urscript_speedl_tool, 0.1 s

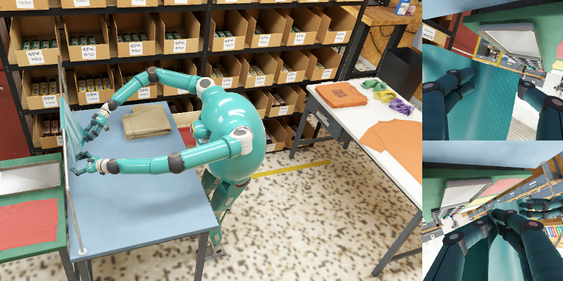R -532 1288 1446, -40 37 -84, 80 -31 -52, 0, tips 0 -5 146, 12 7 147, -12 5 147. L -532 1288 1256, -88 33 34, -27 25 -93, 53, tips 0 35 145, 12 -34 147, -12 -34 146. Base. Camera 2279, 6 65 76, 100 -10 0

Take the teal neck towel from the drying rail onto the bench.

speedl(in_tool([0.000, 0.000, 0.000, 0.00, 0.00, 0.00]), a=5) # right
rq_move(254) # right
set_thumb([0.000, 0.000, 0.000]) # right
set_index([0.000, 0.000, 0.000]) # right
set_middle([0.000, 0.000, 0.000]) # right
speedl(in_tool([0.000, 0.000, 0.000, 0.00, 0.00, 0.00]), a=5) # left
rq_move(147) # left
set_thumb([0.000, 0.000, 0.000]) # left
set_index([0.000, 0.000, 0.000]) # left
set_middle([0.000, 0.000, 0.000]) # left
set_base([0.000, 0.000, 0.00])
